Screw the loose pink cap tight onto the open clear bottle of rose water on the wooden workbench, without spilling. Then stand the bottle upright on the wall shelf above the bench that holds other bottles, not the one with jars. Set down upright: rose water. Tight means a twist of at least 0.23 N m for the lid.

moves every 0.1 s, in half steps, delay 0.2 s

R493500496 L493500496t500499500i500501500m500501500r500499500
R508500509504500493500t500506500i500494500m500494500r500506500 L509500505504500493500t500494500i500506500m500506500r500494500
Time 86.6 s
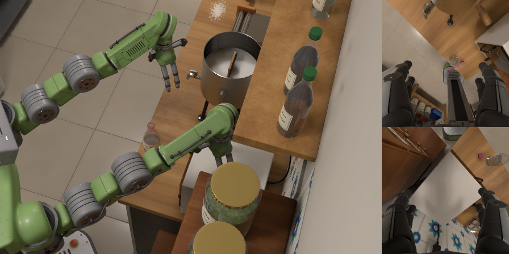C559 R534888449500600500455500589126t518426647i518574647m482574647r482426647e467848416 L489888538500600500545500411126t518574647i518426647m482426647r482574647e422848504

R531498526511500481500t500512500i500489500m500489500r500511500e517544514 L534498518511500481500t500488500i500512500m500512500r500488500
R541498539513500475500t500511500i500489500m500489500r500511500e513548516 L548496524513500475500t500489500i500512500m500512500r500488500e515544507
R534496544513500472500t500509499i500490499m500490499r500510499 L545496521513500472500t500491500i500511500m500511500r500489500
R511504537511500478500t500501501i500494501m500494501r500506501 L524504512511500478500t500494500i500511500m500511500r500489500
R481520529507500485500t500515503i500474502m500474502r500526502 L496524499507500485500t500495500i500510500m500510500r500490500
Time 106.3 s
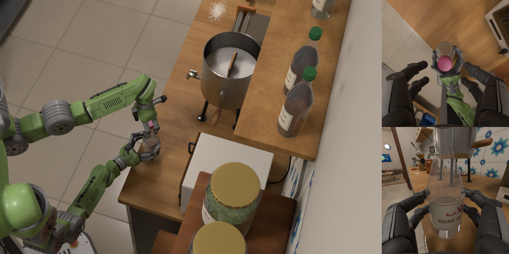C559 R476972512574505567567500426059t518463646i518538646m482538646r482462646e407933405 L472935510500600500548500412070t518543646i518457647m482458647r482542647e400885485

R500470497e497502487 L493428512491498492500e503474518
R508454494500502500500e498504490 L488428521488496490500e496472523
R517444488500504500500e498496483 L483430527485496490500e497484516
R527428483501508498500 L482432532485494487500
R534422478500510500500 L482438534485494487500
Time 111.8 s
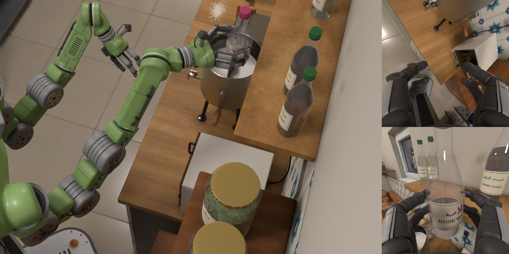C559 R546788489593506536536500407059t518463646i518538646m482538646r482463646e447841429 L460884539549584478557449435070t518543646i518457647m482457647r482542647e388877507

R588498498
R588504498
R573510496
R551516495
R527520496e524510502
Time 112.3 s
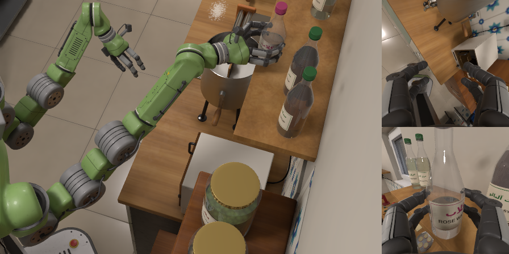C559 R569786490593506536536500407059t518463646i518538646m482538646r482463646e457824427 L461884539549584478557450435070t518543646i518457647m482457647r482542647e388877507

R507518495
R497516495
R495512496
R495508496
hold
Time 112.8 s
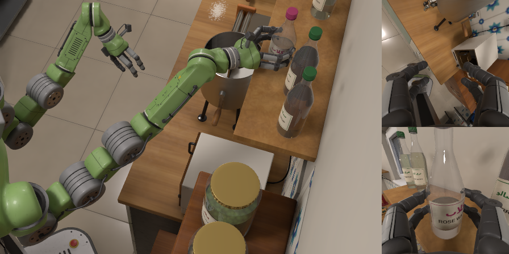C559 R575791490593506537537500407059t518463646i518538646m482538646r482463646e462825427 L461884539549584478557449435070t518543646i518457647m482457647r482542647e387877506

R497504495500500500500
L498498496
hold
Rt500520496i500471493m500471493r500529493
Rt499500500i500499500m500499500r500501500
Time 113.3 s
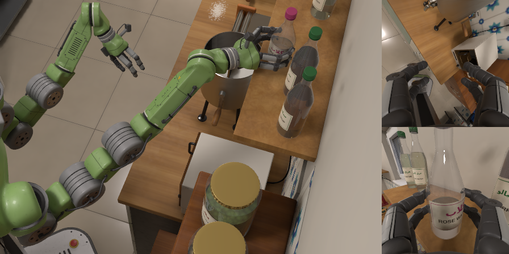C559 R575791490593505537537500407059t519463646i518538646m482538646r482463646e462826428 L460884539549584478557449435070t518543646i518457647m482457647r482542647e387877506

R497502495t500499500i500501500m500501500r500499500
R497500495t500499500i500501500m500501500r500499500
Rt500499500i500501500m500501500r500499500
R492498494t500498500i500501500m500501500r500498500
R479496488t500492500i500508500m500507500r500492500
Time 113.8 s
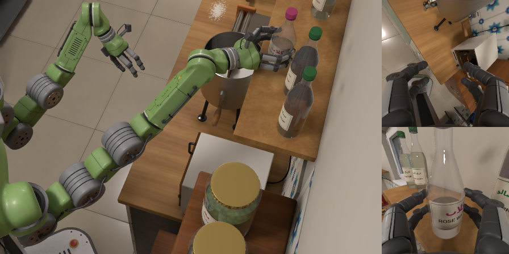C559 R575791490593505536537500407064t518460646i518541646m482541646r482460646e462826428 L460884539549584478557449435070t518543646i518457647m482457647r482542647e388877506

R460494480t500485500i500515500m500515500r500486500
R438492472t500488500i500513500m500512500
R417492462i500507500m500507500r500493500 L497496495501500498500
R405490458m500501500
R402490458
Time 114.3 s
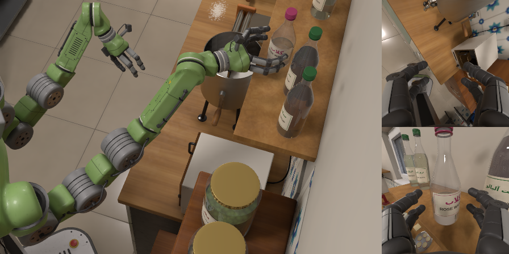C559 R566790486593505537537500407091t518447646i518554646m482554646r482447646e461835428 L461884539549584478557449435070t518543646i518457647m482457647r482542647e387877506

R416492464 L497500497
R436494473
R460496482
R483498489
hold
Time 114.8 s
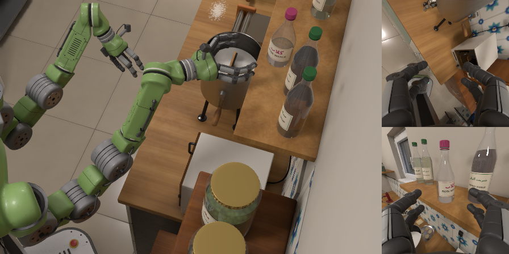C559 R544788478593505537537500407093t518446646i518554646m482554646r482446646e453848427 L460884539550584478557449435070t518543646i518457647m482457647r482542647e387877506

hold
hold
hold
hold
hold
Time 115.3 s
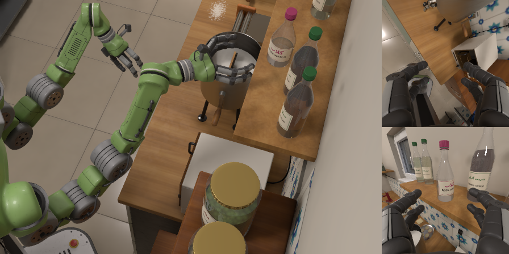C559 R544788478593505537537500407093t518446646i518554646m482554646r482446646e452849426 L461884539550584478557449435070t518543646i518457647m482457647r482542647e387877506

hold
hold
hold
hold
hold
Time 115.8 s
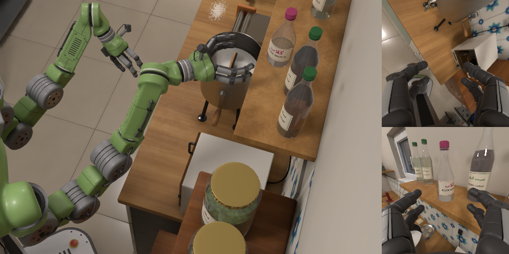C559 R544788478593505537537500407093t518446646i518554646m482554646r482446646e452849427 L460884539550584478557449435070t518543646i518457647m482457647r482542647e387877506

hold
hold
hold
hold
hold
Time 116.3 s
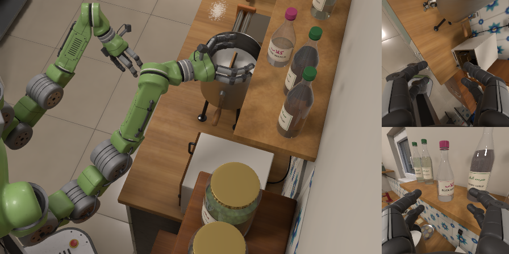C559 R544788478593505537537500407093t518446646i518554646m482554646r482446646e452849427 L460884539550584478557449435070t518543646i518457647m482457647r482542647e387877506

done
